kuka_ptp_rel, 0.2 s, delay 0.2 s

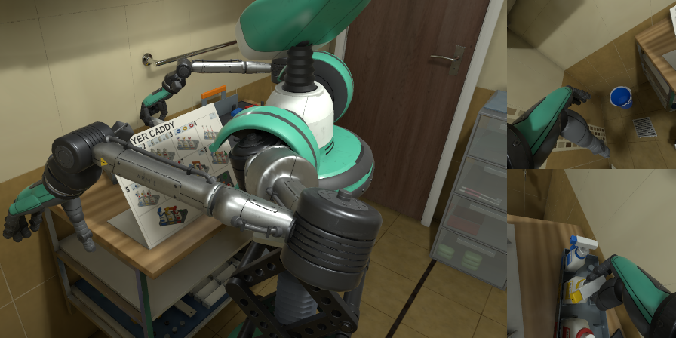R joints 76 63 -74 92 81 -53 2, 572 -280 169, -2 1 -100, 90 43 -2, 3, tips 4 39 121, 23 51 125, 1 63 124, -10 43 56, -22 42 51. L joints 75 132 -56 132 109 -59 6, 301 438 335, -1 0 -100, -100 0 1, 96, tips 15 12 123, 21 -106 124, 4 -106 125, -12 -107 122, -28 -104 102. Torso joints 294. Base. Camera -162 834 797, 27 -81 -52, -94 -34 4

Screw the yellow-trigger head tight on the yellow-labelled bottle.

R: PTP_REL {A1 -0.57, A2 -1.07, A3 0.92, A4 -2.46, A5 4.32, A6 -0.85, A7 -8.81}
R: GRIP(8.5)
R: SET_thumb({thumb_x -0.7, thumb_y -0.9, thumb_z -0.8})
R: SET_index({index_x 1.1, index_y 2.2, index_z 0.0})
R: SET_middle({middle_x -0.2, middle_y 2.7, middle_z 0.2})
L: PTP_REL {A1 0.06, A2 0.07, A3 -0.07, A4 -0.01, A5 0.05, A6 0.01, A7 -0.10}
